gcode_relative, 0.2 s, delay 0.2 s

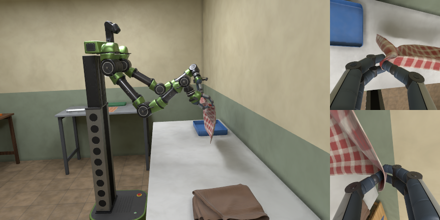R 753 -369 399, 90 -9 -44, 43 -5 90, 0, tips 0 -6 143, 12 4 144, -12 2 145. L 743 97 402, 18 -20 -96, 4 -98 21, 0, tips 0 2 140, 12 -8 145, -12 -3 143. Base. Camera 496 -1918 709, -3 98 -21, 100 2 -4

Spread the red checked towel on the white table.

T1 G91 G1 X0.6 Y-0.8 Z-6.2 A0.1 B0.8 C0.0 S0.0
T2 G91 G1 X1.5 Y-0.2 Z-6.3
